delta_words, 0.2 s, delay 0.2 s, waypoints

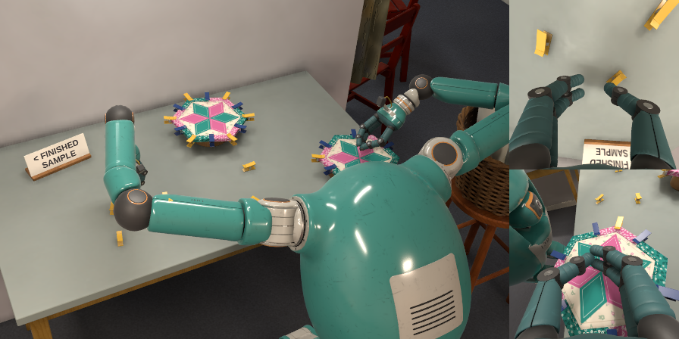R 370 1261 1524, -69 58 -44, -44 15 88, 0, tips 0 -8 142, 12 2 145, -12 2 145. L -283 1316 1372, 0 100 1, -76 1 -65, 28, tips 0 23 146, 12 -22 147, -12 -22 147. Base. Camera 2182, 3 67 74, 100 -5 0

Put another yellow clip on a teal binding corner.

R right 1 away 1t500512495i500491496m500490496 L left 40 down 14 near 6 cw 10 tipleft 1 close 1t500501500i500500500m500500500 B500500500
